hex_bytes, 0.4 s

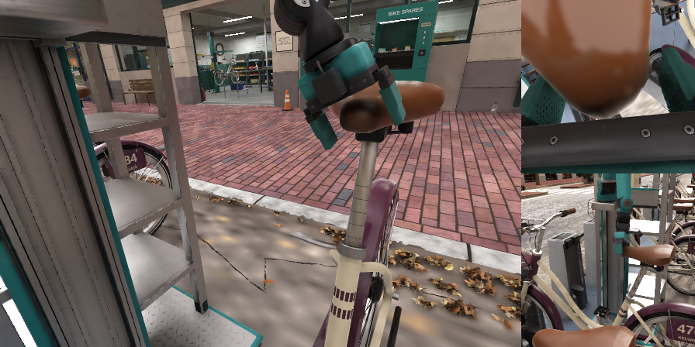R 140 93 380, 44 89 -14, 72 -44 -53, 94. Camera 1031, -3 38 92, 100 7 0

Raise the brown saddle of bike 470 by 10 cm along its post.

7538116E7800800800000
